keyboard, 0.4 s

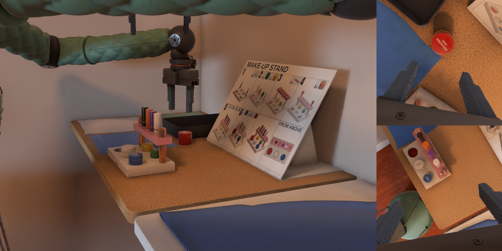R -65 -8 973, -3 93 37, 100 0 8, 108. L -24 231 1298, -1 100 0, 78 0 -63, 61. Base. Camera 354, 0 22 98, 100 0 0

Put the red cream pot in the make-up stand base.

L> d10 f7 w12 q2
